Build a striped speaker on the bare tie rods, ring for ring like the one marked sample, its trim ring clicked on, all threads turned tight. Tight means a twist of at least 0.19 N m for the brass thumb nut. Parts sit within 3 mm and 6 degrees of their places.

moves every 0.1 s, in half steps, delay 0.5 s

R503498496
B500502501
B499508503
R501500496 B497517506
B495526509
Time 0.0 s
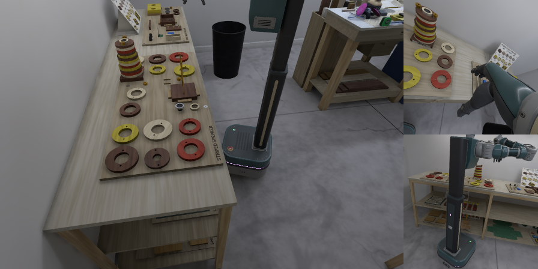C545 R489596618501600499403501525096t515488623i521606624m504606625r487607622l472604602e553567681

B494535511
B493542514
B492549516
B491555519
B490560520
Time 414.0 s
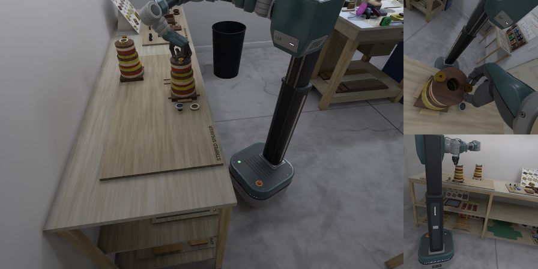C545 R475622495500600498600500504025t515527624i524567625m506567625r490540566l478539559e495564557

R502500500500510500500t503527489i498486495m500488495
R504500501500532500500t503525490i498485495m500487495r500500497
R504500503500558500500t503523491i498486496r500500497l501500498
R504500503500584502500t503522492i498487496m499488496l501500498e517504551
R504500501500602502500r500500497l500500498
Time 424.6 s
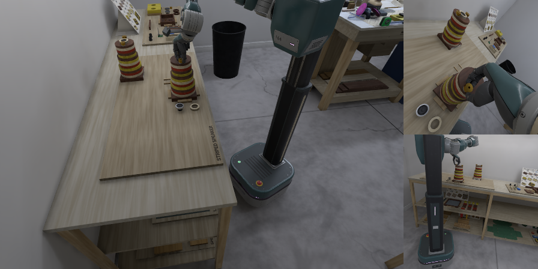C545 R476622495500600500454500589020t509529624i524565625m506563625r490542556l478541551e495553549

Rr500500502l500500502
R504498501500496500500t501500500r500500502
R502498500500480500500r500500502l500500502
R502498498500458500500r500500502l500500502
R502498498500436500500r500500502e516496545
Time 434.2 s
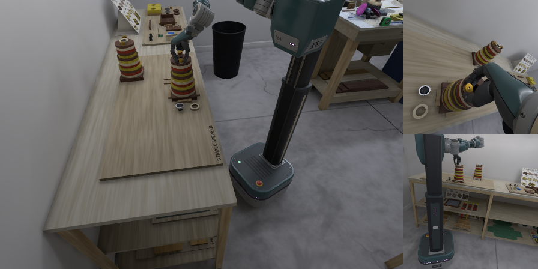C545 R475622495500600500407500535020t515529624i524564625m506563625r490540566l478539560e501555566

R504498501500550500500t509532486i498484494m499484493r500500497l500500498
R504500501500550500500t510529488i498487495m500485493l500501498
R504498501500550500500t512526489i498488495m501487494r500501498l500501498
R502498498500544500500t512524491i498489496m500490496l500501498e491496468
R501498496500536500500t512522492i498490496m499491496r500501498
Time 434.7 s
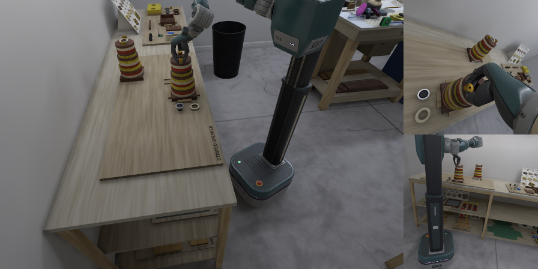C545 R475622495500600500415500552016t511531623i523562625m506562624r490540561l479540556e499554561

R500498498500524500500t513521493l500501499
Rt515519494i497491497m499491496r499501499l500501499
R502498498
Rt516519493m499492496r499502499
Rt515521493
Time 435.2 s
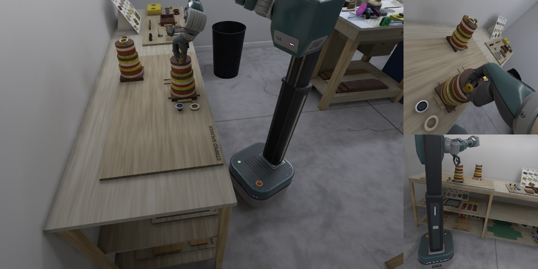C545 R475623495500600500445500583014t509532623i524561625m507561624r491540558l479541552e495553552

Rt507511497i499495498m500496498r500501500
Rt493501500i501500500m500499500r500499500
Rt493499499i500501500m501500500
Rt495499499i500501500m500501500r500499500
Rt498499499i500502500m500502500
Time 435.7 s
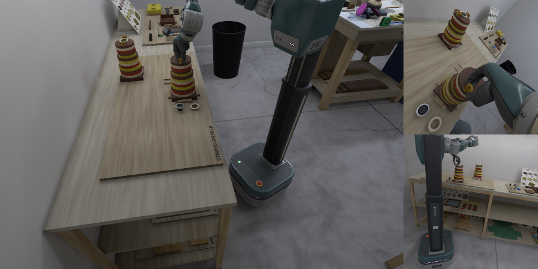C545 R475622495500600500454500589016t510531623i524562625m505562624r490542556l478542551e495553550

Rt499498500i500503500m500502500
Rt502495500i500506500m500505500r500499502l500499503
Rt504496501i500504500m501504500r500499506
Rr500500505l501498506
Rt503499501r500500503
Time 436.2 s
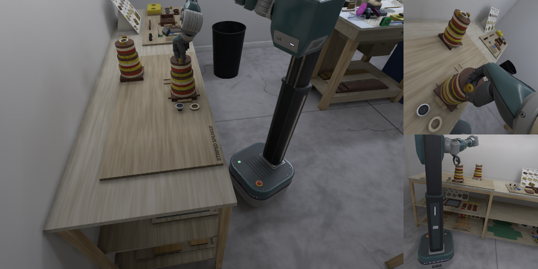C545 R475622495500600500454500589020t510529623i524563625m506563625r490541556l478542551e495553550

Ri500501500r500500502l500500503
Rt502500500r500500502l500500502
R504498501500490500500r500500502l500500502
R504498501502470500500r500500502l501499502
R504498501502444500500r500500502
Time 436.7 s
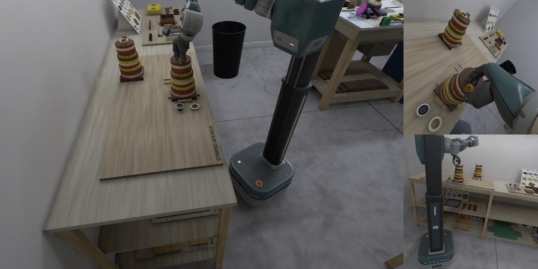C545 R475622495500600500454500589030t513524624i524569625m506569625r490541561l478540556e495553550

R504498501500422500500r500500502
R504498501500418500500t500504500i500496500m500496500e526504569
R504498501500430500500i500491500
R502498498500454500500t500504500i500496500
R502500498500480502500t500504500i500496500m500496500
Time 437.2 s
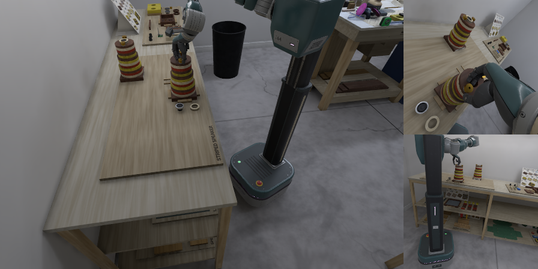C545 R475622495500600501441500581030t515524624i524569625m506569625r490540564l479539559e495553551

Ri499500500m500496500
R502500498500500500500t500501500m500501500
Rt501514496i499493498m500496498r500500499l500500499
Rt503527490i498486495m499489495r500500497l500500497
R504500501500506500500t504531487i498484494m499486494l501500497
